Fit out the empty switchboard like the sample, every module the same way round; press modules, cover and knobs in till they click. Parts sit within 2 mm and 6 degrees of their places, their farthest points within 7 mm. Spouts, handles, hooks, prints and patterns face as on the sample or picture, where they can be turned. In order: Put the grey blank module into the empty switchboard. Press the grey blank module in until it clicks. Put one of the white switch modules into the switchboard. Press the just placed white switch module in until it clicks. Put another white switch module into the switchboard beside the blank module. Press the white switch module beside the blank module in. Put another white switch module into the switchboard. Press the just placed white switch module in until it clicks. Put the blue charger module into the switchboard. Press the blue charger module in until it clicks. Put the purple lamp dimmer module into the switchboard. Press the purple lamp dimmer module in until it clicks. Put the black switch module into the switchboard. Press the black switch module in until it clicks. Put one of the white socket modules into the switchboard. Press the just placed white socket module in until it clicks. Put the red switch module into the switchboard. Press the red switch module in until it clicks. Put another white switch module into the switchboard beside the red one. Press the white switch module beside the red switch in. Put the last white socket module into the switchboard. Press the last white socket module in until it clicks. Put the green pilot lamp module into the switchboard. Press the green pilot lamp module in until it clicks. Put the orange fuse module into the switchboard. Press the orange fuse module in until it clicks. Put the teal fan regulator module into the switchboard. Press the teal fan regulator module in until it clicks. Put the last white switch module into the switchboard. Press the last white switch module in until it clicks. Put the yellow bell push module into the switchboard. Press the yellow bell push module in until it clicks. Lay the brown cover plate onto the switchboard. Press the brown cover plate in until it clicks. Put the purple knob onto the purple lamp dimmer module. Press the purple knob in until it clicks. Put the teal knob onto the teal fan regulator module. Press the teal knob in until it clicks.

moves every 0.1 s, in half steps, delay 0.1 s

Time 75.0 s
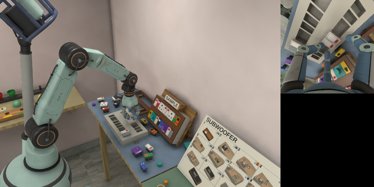C531 R481717540501600501580499560049t500482646i554531646m485509646e426603497

R528500381498486501500
R528500381498486501500
R529500379498486501500
R529500379498486501500
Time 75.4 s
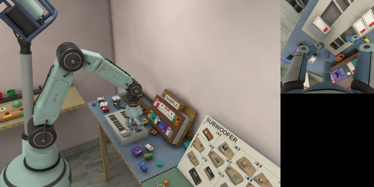C531 R487717514500600501573499568049t500482646i554531646m485509646e425600487

R527500379497484499500
R529500379497484499500
R529500379498486501500
R529500383498486501500
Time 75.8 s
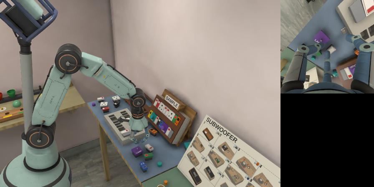C531 R494717488500600501565499576049t500482646i554531646m485509646e425599480

R529502383497484499500
R528508388497486499500
R527518395498488501500
R519528428498492501500
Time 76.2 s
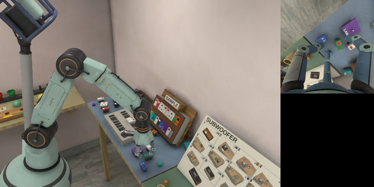C531 R499718463500600501557500582049t500482646i554531646m485509646e430601473

R510530461497494499500
R503520486
hold
R500502500
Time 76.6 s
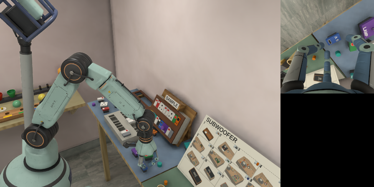C531 R501723455500600500553500585049t500482646i554531646m485509646e435604469

hold
R500502500
R499514498
R499526496502502499500
R499532498
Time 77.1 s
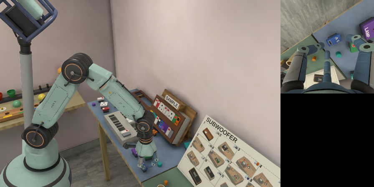C531 R501726454500600500554500584049t500482646i554531646m485509646e437605469

R499528498
R500516500
R500506500
hold
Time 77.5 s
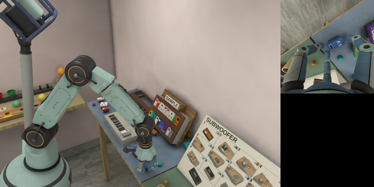C531 R501730454500600500554500584049t500482646i554531646m485509646e439607468

hold
Rt500508500i487492500m506496500
hold
hold
Rt500503500i494497500m503498500
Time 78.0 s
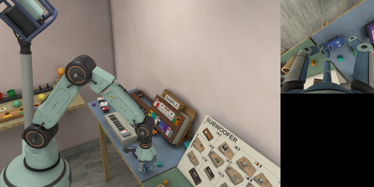C531 R501730454500600500554499584035t500488647i545526646m489506647e439607468

Rt500505499i490495500m505498499
Rt500506499i486492500m507498499
Rt500507498i483490499m508498498
Rt500508496i480488497m509498496
Rt500508495i479486496m510499495
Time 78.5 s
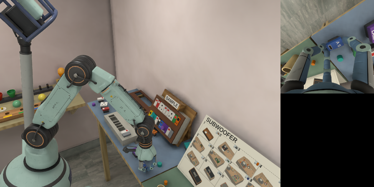C531 R501729454500600500554499584032t500490648i544526647m491505648e439607468

Rt500508493m510499493
hold
hold
R500480500
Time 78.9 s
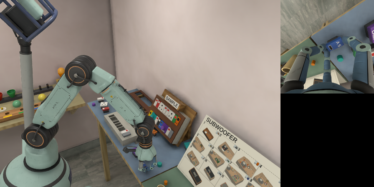C531 R501730454500600500554499584031t500490645i544525647m491505646e439607468

R498456505500496500500
R488438529500484500500
R479432556500470500500
R467448584498454501500
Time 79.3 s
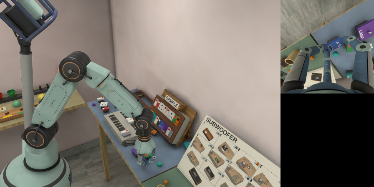C531 R500720458501600500547499588031t500490645i544525647m491505646e434603470

R459476602499444503500
R456492612501436502500
R455498613501436502500
R455500613501436502500
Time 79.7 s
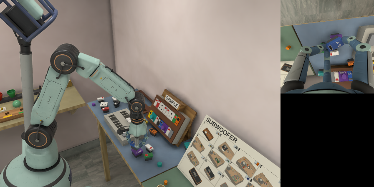C531 R491714480500600499506501600031t500490645i544525647m491505646e423598477

R456502612503436501500
R456502612503438501500
R456502612501438502500
R457500614501436502500
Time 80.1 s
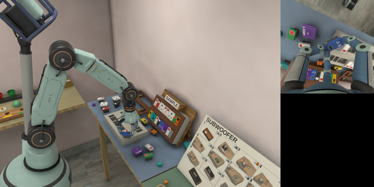C531 R481715505500600499460501592031t500490645i544525647m491505646e418596482

R456500612503436501500
R457502608503440501500
R462508599502446499500
R474516571502462499500
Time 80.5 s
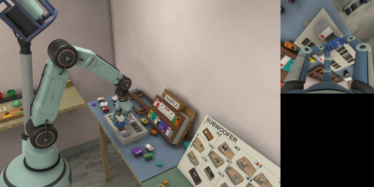C531 R471715531500600499421501561031t500490645i544525647m491505646e418597490

R484520541501476502500
R493514516
hold
R500500500502500499500
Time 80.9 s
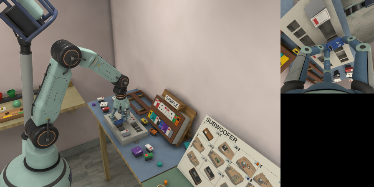C531 R469718536500600499415500552031t500490645i544525647m491505646e419599493

hold
hold
R502500499501500502500
R503504501500502506500
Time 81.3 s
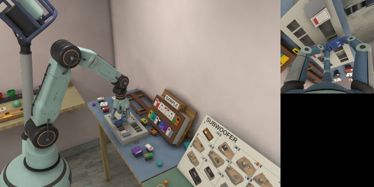C531 R469718536500600499415500552031t500490645i544525647m491505646e419599492

R504508500502504510500
R504510500501502508500
R502510499
R500508500
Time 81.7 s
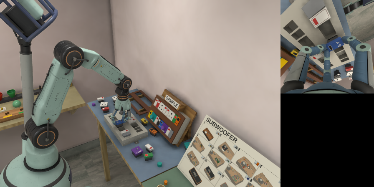C531 R470720537495600500415495553031t500490645i544525647m491505646e422600494

R500508500
R500506500
hold
hold
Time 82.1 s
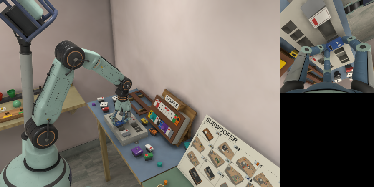C531 R470721536495600500415495553031t500490645i544525647m492505645e422601494

hold
R500514500
R498526501
hold
R500504500
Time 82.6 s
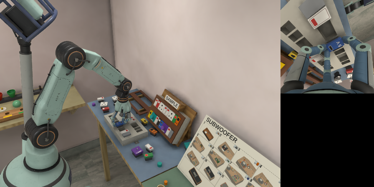C531 R469723536495600500415495553030t500491644i544525647m492504645e424602495

R500498500
hold
hold
Rt500493500i512507500m490506499
Rt500490500i518510499
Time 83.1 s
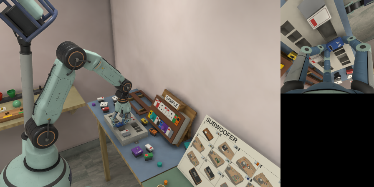C531 R469724537495600500415495553031t500490645i545525647m492505645e424602495

Rt500488500i521512497m490506499
Rt500495500i509505498m494503500
Rt500501501i497499500m500500502
Rt500504502i492496501m502499503
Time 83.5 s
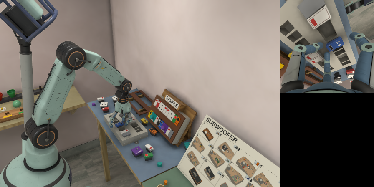C531 R469724537495600500415495553059t500480644i562535646m482511644e424602495

Ri493496501m503498502
Rt500501501
Ri498499500m502499500
hold
Ri499500500
